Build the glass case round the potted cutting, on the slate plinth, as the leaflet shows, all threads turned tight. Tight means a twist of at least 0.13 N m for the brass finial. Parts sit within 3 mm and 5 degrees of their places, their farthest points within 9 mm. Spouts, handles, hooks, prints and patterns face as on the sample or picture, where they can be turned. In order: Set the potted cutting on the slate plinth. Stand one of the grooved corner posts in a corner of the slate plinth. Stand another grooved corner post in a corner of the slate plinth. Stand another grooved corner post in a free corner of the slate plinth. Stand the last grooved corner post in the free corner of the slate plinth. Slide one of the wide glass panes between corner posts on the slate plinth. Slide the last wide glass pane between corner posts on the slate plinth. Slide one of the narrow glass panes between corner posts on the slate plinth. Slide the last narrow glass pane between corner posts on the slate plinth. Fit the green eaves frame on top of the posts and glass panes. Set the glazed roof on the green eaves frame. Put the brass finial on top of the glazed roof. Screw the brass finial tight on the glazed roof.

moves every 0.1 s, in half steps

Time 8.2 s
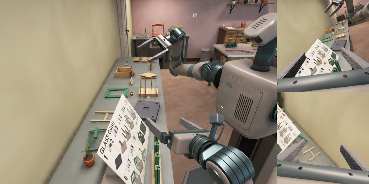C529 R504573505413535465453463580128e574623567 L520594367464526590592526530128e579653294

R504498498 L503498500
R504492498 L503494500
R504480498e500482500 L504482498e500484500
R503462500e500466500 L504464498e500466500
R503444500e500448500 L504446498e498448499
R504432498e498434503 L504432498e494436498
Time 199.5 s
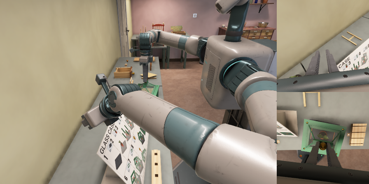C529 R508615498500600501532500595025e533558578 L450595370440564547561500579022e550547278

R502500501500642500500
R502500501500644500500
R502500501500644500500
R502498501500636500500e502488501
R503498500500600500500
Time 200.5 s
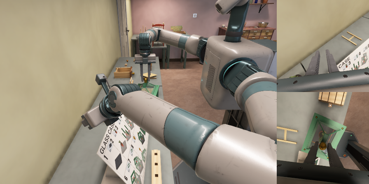C529 R508615498501600501600499499032e534555578 L450595370440564547561500579022e550547278

R503498502500454500500
R502498501499410502500
R502498501499376502500
R502498501500362500500e497508498
R502498501500358500500
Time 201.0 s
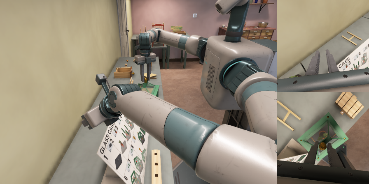C529 R508615498500600500584500554032e534557578 L450595370440564547561500579022e550547278

R502498501500356500500
R503500500500356500500
R502500501500356500500e497510498
R503500500500356500500
R502498501499356502500
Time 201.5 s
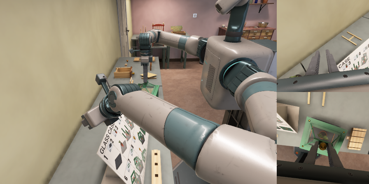C529 R508615498500600501499499600032e533559578 L450595370440564547561500579022e550547278

R503498500499358502500
R502498501500358500500
R502500501500356500500e498510499
R502498501500356500500
R503498500500356500500
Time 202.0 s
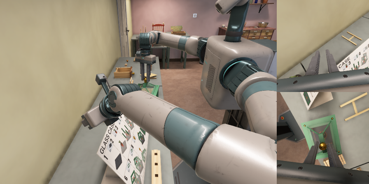C529 R508615498500600500415500552032e533561578 L450595370440564547561500579022e550547278

R504498501500356500500
R503500500500356500500e498512499
R502500501500356500500
R502500501500356500500
R502498501500356500500
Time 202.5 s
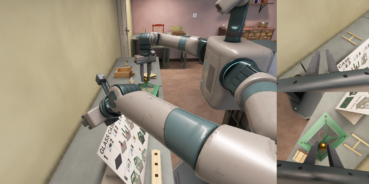C529 R508615498500600500411500455032e533564578 L450595370440564547561500579022e550547278

R503498500500356500500e495512497
R503498500500358500500
R503498500500358500500
R503498502500358500500e498506499
R503498502500356500500
